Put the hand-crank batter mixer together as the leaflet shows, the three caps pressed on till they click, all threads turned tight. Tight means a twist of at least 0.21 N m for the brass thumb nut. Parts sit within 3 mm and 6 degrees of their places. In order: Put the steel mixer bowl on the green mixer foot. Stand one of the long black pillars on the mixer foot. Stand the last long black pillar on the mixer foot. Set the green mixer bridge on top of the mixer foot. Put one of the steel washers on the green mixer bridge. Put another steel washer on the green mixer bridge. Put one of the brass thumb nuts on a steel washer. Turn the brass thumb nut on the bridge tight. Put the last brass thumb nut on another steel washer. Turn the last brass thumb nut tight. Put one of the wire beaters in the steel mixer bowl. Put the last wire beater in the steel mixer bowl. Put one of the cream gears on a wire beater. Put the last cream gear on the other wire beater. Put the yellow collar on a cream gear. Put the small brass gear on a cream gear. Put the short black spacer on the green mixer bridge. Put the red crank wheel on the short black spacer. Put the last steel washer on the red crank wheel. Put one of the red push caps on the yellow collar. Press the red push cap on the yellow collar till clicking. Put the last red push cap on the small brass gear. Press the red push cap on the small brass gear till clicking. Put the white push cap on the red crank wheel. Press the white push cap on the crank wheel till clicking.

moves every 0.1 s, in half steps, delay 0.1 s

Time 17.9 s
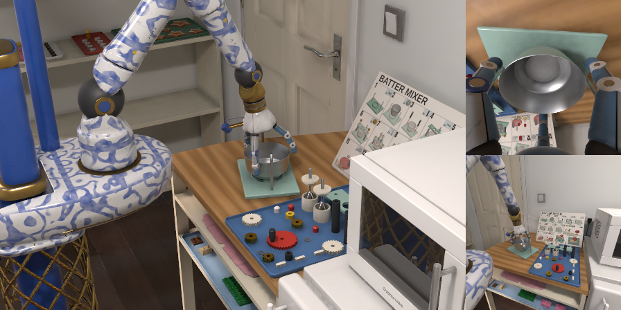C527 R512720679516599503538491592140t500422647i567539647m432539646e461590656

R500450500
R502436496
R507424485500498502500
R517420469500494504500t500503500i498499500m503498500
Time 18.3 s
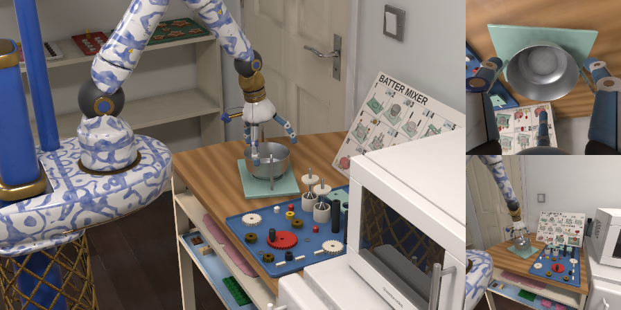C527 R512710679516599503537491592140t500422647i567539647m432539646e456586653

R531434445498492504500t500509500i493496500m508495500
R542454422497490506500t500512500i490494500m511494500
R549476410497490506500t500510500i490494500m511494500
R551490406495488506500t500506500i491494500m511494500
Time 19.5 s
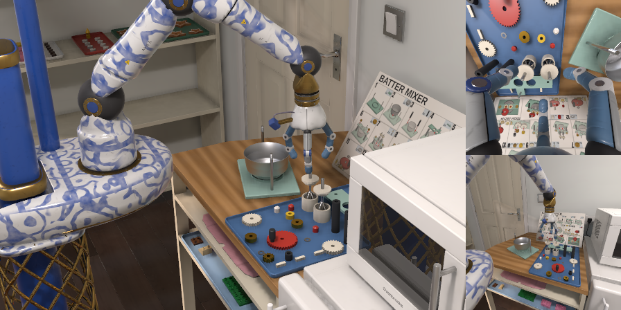C527 R538698630504600501514498599074t500448647i537521647m465521647e466593628

R546512414498490504500t500512500i489494500m510494500
R539518425498492502500t500512500i489494500m509495500
R529526447498496502500t500512500i495497500m504497500
R519532468t500513500i495497500m504498500
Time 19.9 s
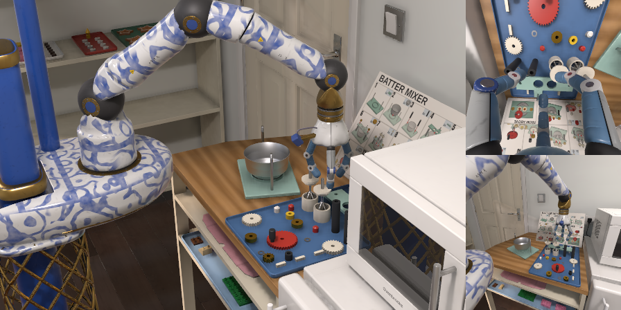C527 R548700612500600500506500600047t500462647i525514647m476514647e474604619

R507530485500498500500t500507500i498499500m501499500
R503522494t500503499i492496498m507496498
R500510500t500503500i499499500m501499500
Rt500503499i497498499m502499499
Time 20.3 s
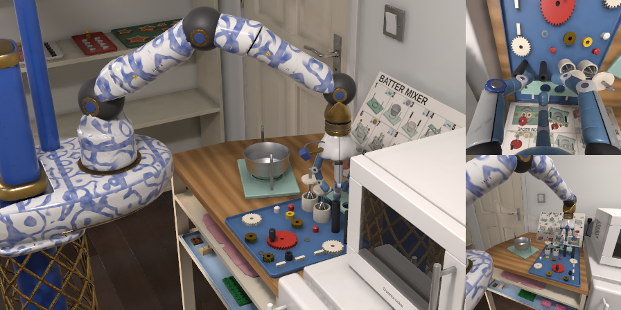C527 R550706608499600501505499600033t500473647i520511647m480511646e478609617

Rt500508498i493496497m507496497
Rt500501500i501501500m499501500
Rt500501501i504502501m497502501
Rm495503502
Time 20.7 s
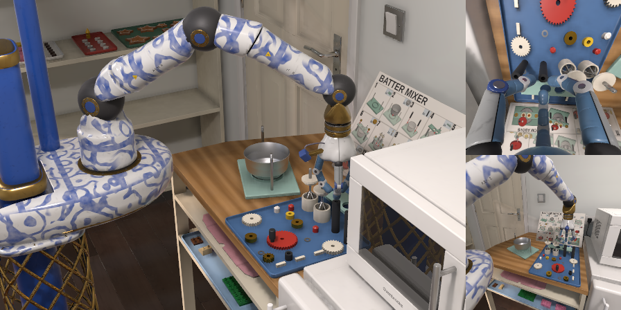C527 R550707608500600500505500600021t500478645i514508645m485509644e478609617

hold
hold
R502510500
R502522500
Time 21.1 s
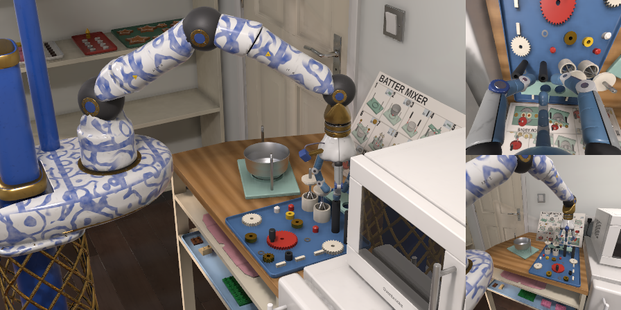C527 R550707608500600500505500600029t500477647i520511647m480511646e478609617

R502532500
R502536502
R502534502
R500528500
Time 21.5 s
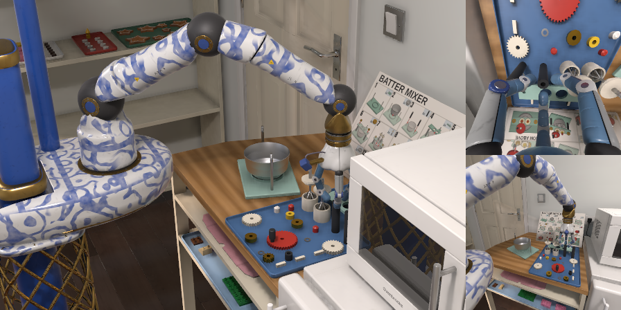C527 R551714608500600500505500600029t500477647i520511647m480511646e480612617

R498520500
R500514500
hold
hold
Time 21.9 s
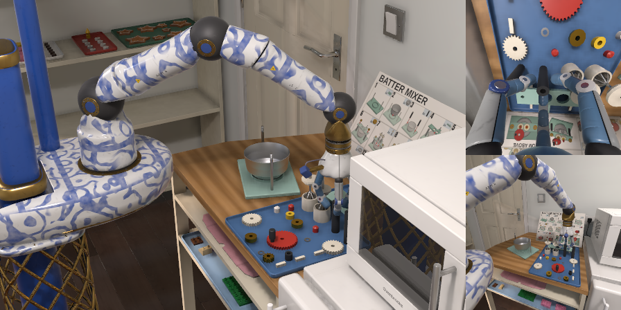C527 R551718608500600500505500600029t500477647i520511647m480511646e481614616

Rt500503500i498499500m502499500
Rt500505500i496498500m504498500
Rt500505500i496498500
Rt500505500i496498500m504498500
Rt500505500i496497500m504498500
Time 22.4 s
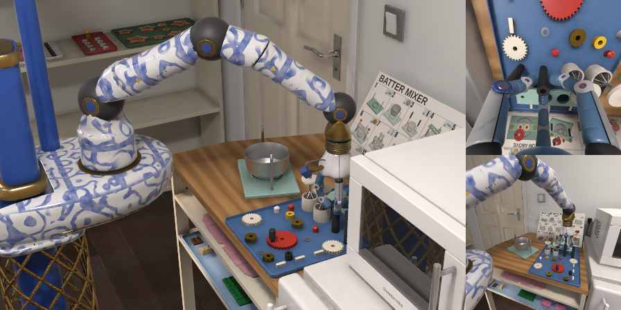C527 R551718608500600500505500600022t500482647i517510647m483510646e481614616

Rt500505500i496497500m504498500
Rt500501500i495497500m502499500
Rt500505497i494497497m505496497
Rt500510495i488493493m511493494
